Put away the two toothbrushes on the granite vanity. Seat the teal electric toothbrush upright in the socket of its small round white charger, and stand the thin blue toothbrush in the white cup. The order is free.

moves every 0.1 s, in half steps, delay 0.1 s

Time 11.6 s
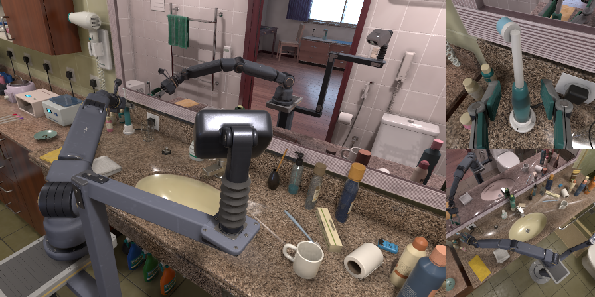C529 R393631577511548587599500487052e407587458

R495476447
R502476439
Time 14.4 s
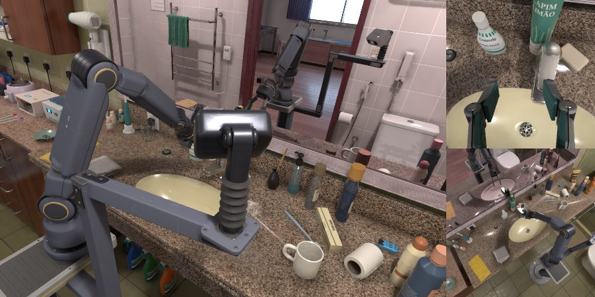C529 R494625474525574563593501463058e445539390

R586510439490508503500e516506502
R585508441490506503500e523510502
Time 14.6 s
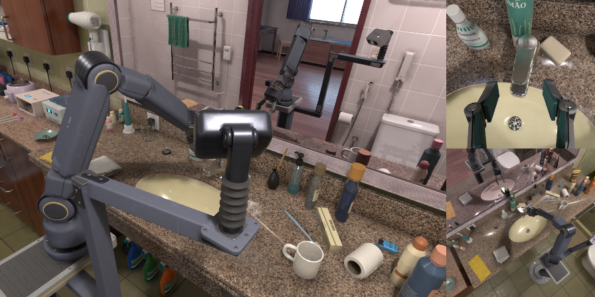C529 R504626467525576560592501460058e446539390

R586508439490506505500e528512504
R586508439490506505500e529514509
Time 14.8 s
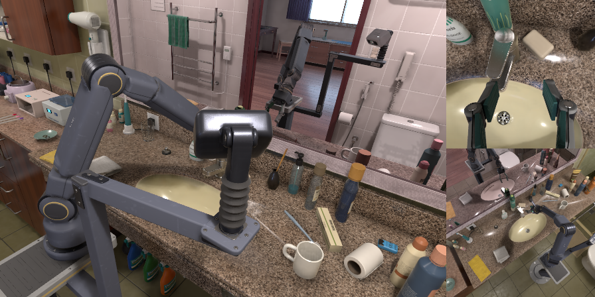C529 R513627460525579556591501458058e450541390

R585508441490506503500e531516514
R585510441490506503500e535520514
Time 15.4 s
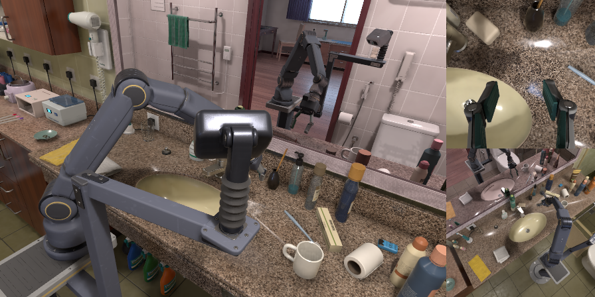C529 R541631441525585547588501452058e463549394

R582528448496506500500e555546508
R584534449498506499500e557552503
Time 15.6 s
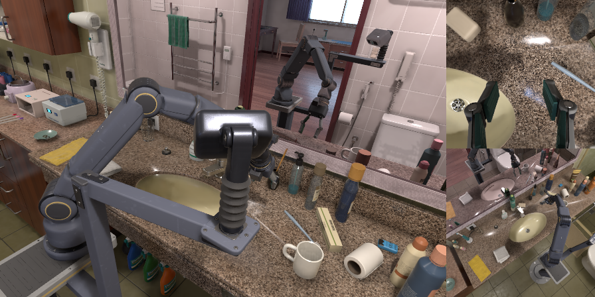C529 R550634435525586545587501450058e469554395

R583540451500506500500
R581542450500506500500
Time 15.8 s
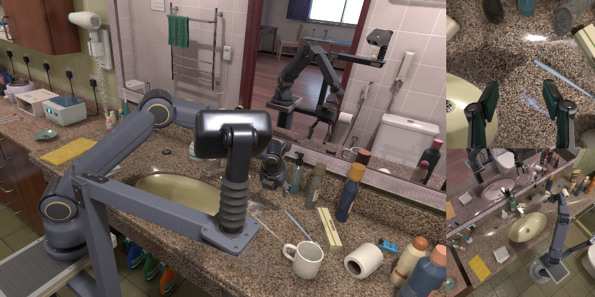C529 R559638429526586544586501449058e476561394

R580542454501506498500
R579544457499506497500
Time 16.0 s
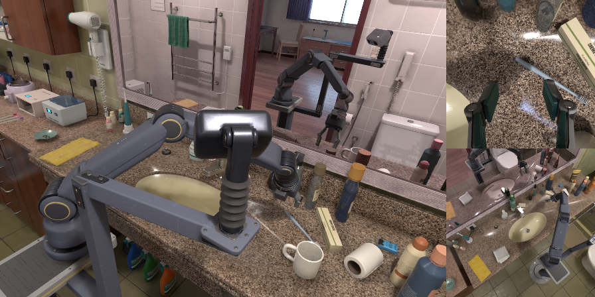C529 R568643424527586544585501447058e483569393

R571546465499506497500
R553550484501504498500
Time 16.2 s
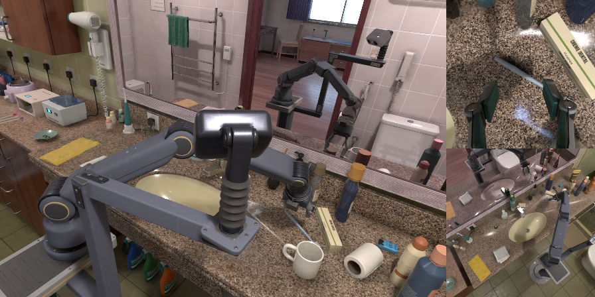C529 R576648420528586543584500446058e488579392

R535550498
R520544510
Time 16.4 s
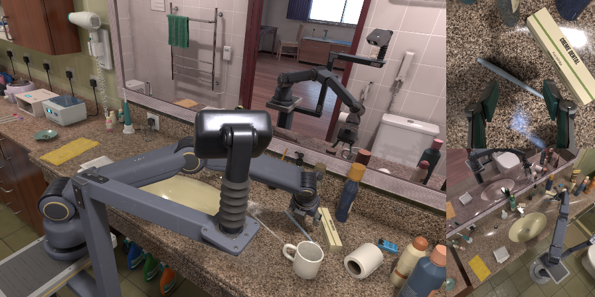C529 R580653419528586543584500445058e492587391

R513534511
R505520508
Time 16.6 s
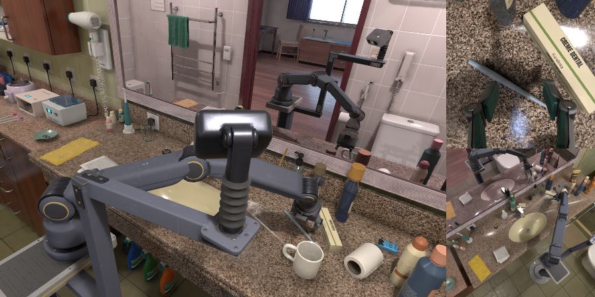C529 R581657420528586543584500445058e493591392

hold
hold
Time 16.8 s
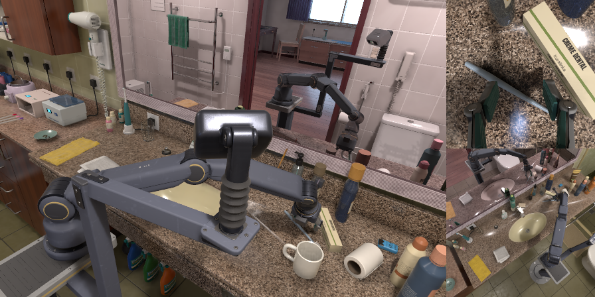C529 R581658421528586543584500445058e493591392

hold
R498512499500500500503
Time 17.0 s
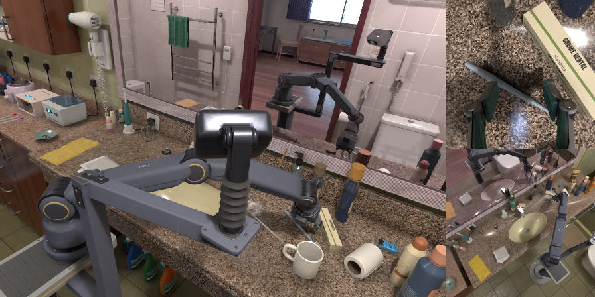C529 R581658421528586543584500445058e493591392

R494526498500500500503
R494526498500500500503
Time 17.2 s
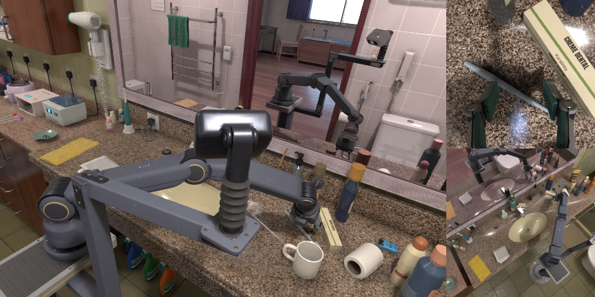C529 R581661420528586543584500445058e493592392

R496518499500500500494
R489510496
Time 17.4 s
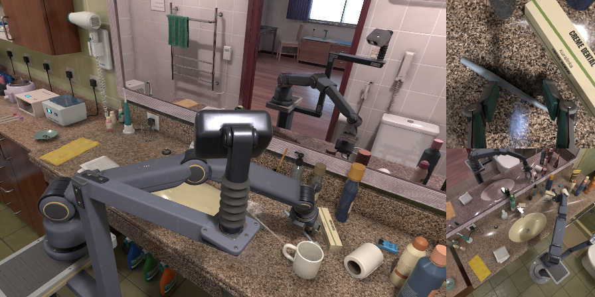C529 R580663420528586543584500445061e493592392

R479502492
R485498494
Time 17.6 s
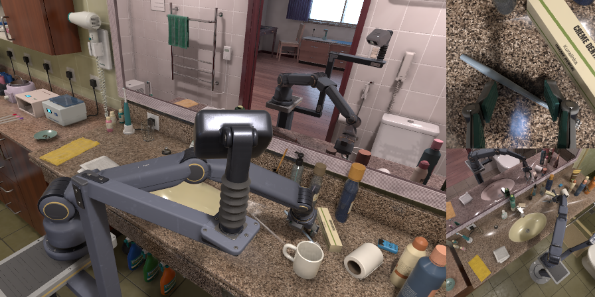C529 R578663420529586543584500445061e492589392

R494500498
hold
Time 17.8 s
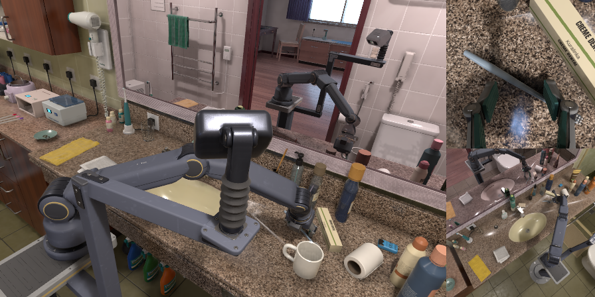C529 R578663419529586543583500445054e492587391

R497502501499500502460
R499502502499500502460
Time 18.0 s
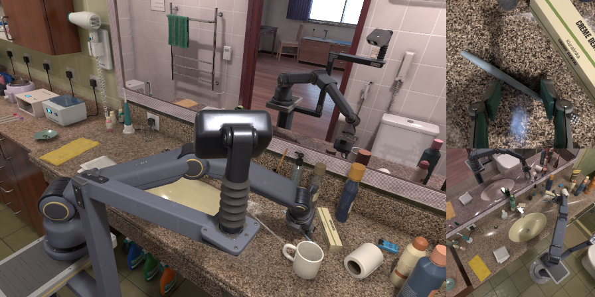C529 R578663419529586543583500445049e492587392

R500502500500500500460
R500500500500500500490
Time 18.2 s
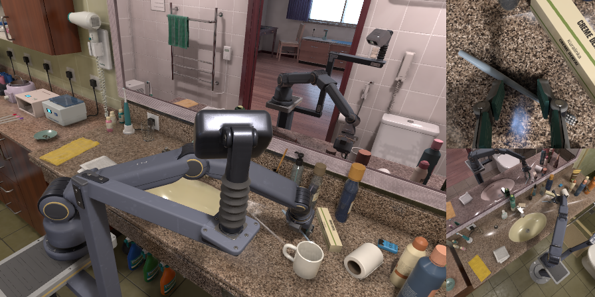C529 R578663419528586543584500445041e492588392

R500502500500500500490
R500504500500502500466
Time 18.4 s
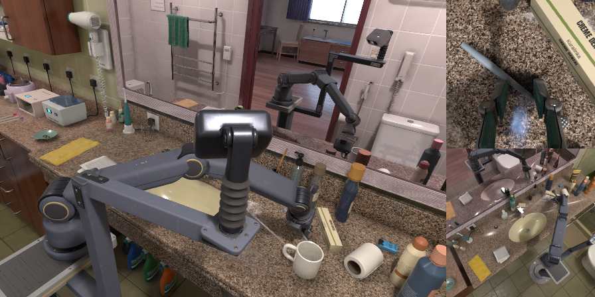C529 R578663419528586543584500445028e492588391

R500504500
hold
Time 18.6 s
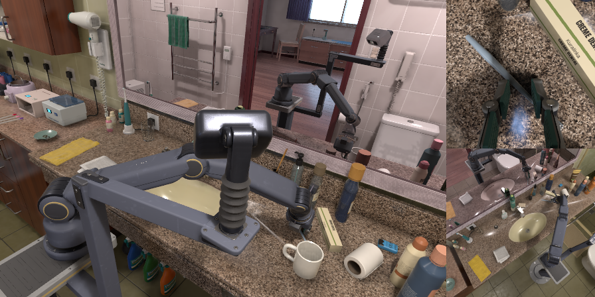C529 R577663419528586543583500445034e492588391

hold
hold
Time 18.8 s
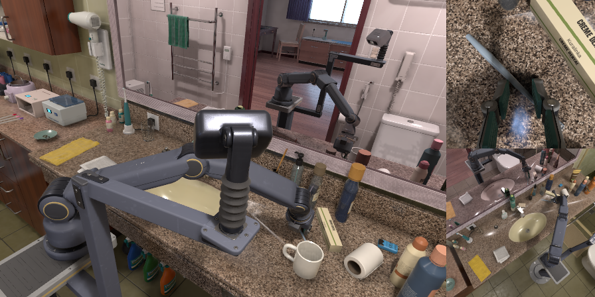C529 R578663419528586543583500445027e492587392

hold
hold
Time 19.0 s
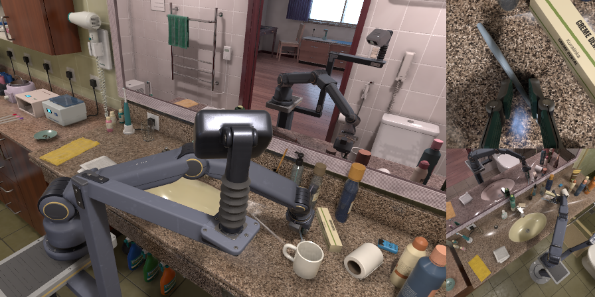C529 R578663419529586543583500445016e492587391

R500500500500500500518
hold
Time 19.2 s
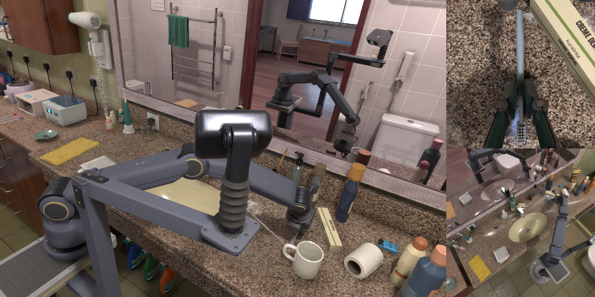C529 R578663419529586543583500445010e492587391

hold
hold
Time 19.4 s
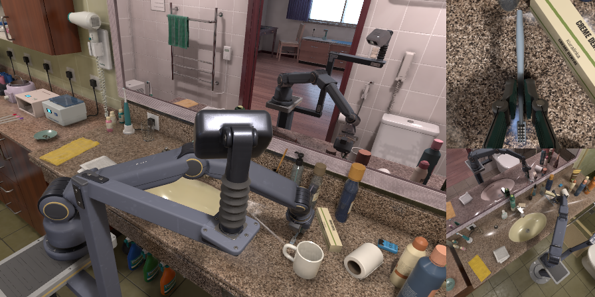C529 R578663419528586543583500445014e492587391

hold
hold
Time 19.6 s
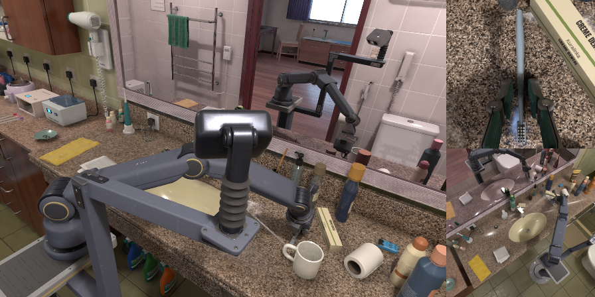C529 R578663419529586543583500445029e492587391

hold
hold
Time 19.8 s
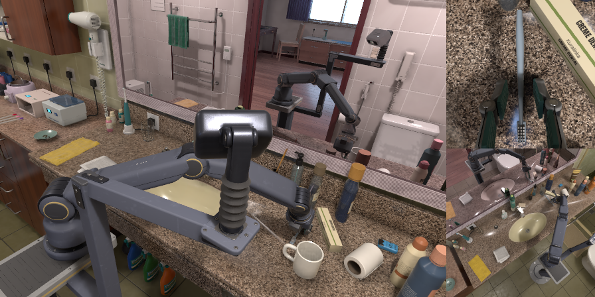C529 R578663419529586543583500445034e492587391

hold
R501500503503494499500
R500500504503484499500
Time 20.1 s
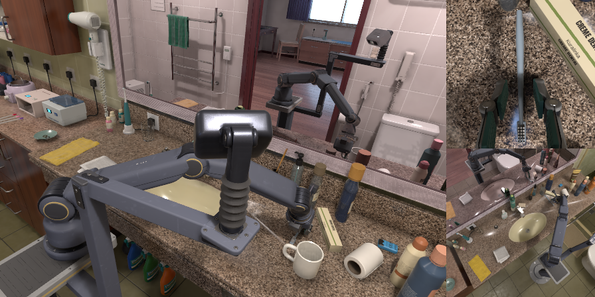C529 R578663419528585544584500446034e492588391

R502502507505478498500
R502502507506474496500
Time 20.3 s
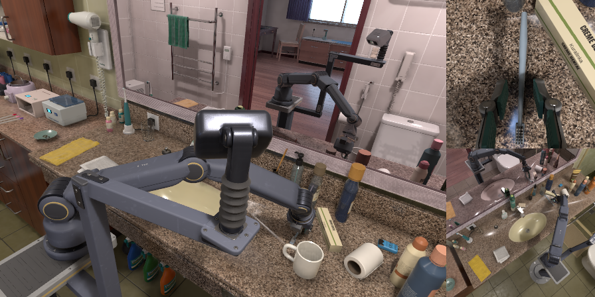C529 R578663420525584548589500453034e493591390

R502502505505476498500
R502500507505478498500
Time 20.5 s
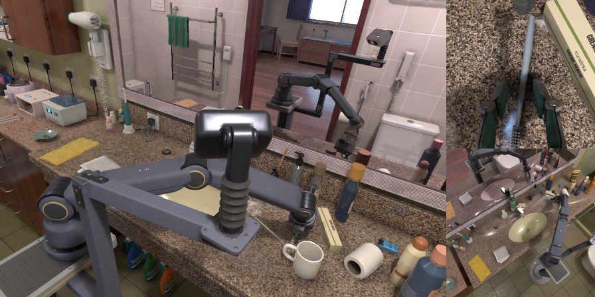C529 R578663421521583552593500462034e494595388

R500500504505484498500
hold
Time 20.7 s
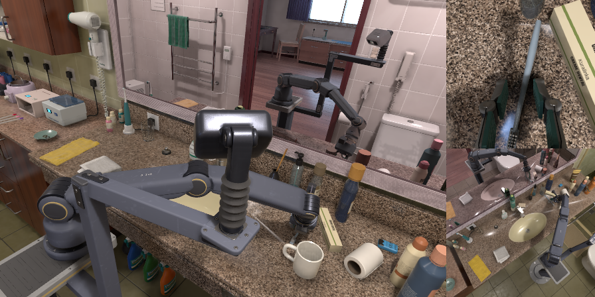C529 R578663421518582554595500468034e495599387

hold
hold
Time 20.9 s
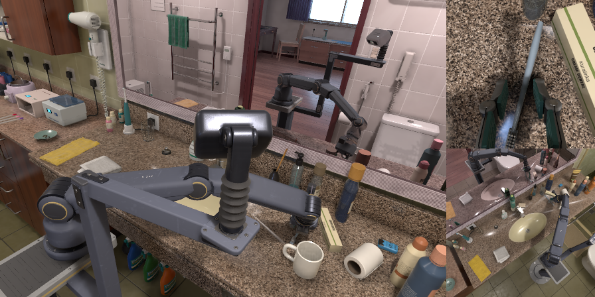C529 R578663421518582555595500469034e495599387

R499502502500500500466
hold
R500500500
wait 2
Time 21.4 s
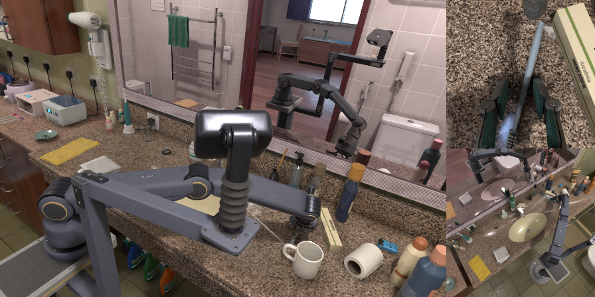C529 R578663422518582555595500469034e495599387

hold
hold
